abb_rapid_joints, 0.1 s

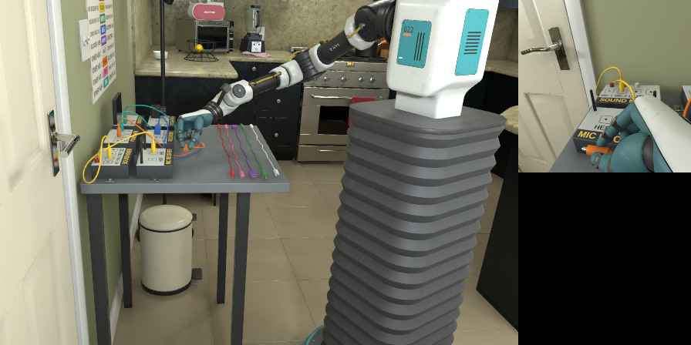R joints -15 61 96 92 -14 18, 468 -447 930, 45 60 -66, 87 -45 18, 0, tips 15 36 125, 16 57 126, 7 44 66, -10 42 58, -22 41 53. Torso joints 415. Base. Camera 1059 762 1338, -55 -76 -34, -82 56 6
MoveAbsJ [-15.5,61.1,95.7,92.4,-14.0,17.8], vmax, fine, tool0;
g_MoveTo 0.0;
Set_thumb [14.9,35.7,125.3];
Set_index [15.8,57.0,126.3];
Set_middle [6.7,44.0,65.7];
Set_ring [-10.5,42.1,58.2];
Set_little [-21.8,41.0,53.1];
Set_torso [415.4];
Set_base [0.0,0.0,0.0];

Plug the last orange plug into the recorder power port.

MoveAbsJ [-10.9,62.5,88.4,117.8,-20.1,-9.3], vmax, fine, tool0;
Set_thumb [15.2,44.4,122.9];
Set_index [17.8,47.5,123.3];
Set_middle [6.6,44.0,65.7];
Set_ring [-10.6,42.1,57.4];
Set_little [-21.3,40.6,52.5];
Set_base [-0.1,0.1,0.0];
